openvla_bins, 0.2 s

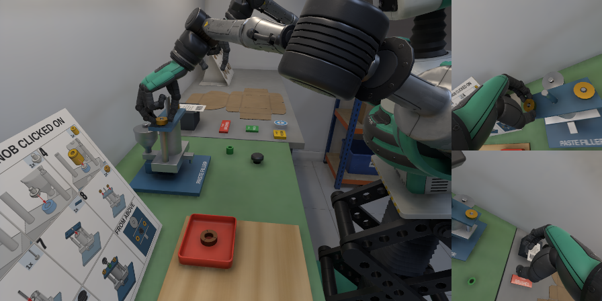R -38 -262 842, -2 89 46, -96 -15 23, 42, tips 15 18 124, 24 76 126, 6 75 125, -10 40 66, -21 39 60. L -153 -80 648, -2 89 46, 99 -6 16, 23, tips 16 -27 124, 24 -65 125, 6 -66 125, -10 -40 66, -21 -39 59. Base. Camera 422, 2 -89 -46

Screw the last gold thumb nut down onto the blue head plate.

128 128 128 128 128 128 113 128 128 128 128 128 128 128 128 128 128 128 128 128 128 128 128 128 128 126 193 161 16 130 112 118 127 136 124 128 137 124 128 129 127 128 128 127 128 128 128
